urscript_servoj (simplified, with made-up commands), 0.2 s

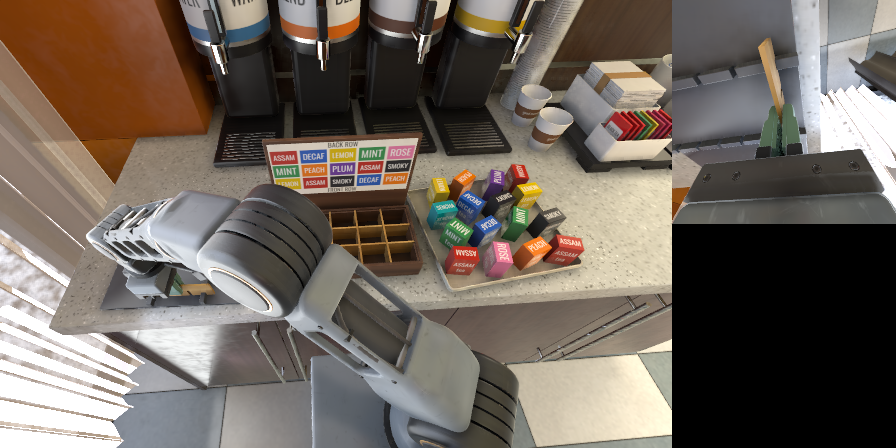R joints -60 44 79 0 56 -28, 328 474 44, 0 0 -100, -100 3 0, 3. Torso joints 496. Base. Head -4 53. Camera 14 161 646, 60 -4 -80, -7 -100 0
servoj([-1.0555, 0.7764, 1.3811, 0.0015, 0.9860, -0.4867])
rq_move(247)
set_torso([0.496])
set_base([0.000, 0.000, 0.0000])
set_head([-0.0714, 0.9250])

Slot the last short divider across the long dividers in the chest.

servoj([-1.0556, 0.7735, 1.3799, 0.0020, 0.9901, -0.4871])
rq_move(255)
set_base([0.000, 0.000, 0.0003])
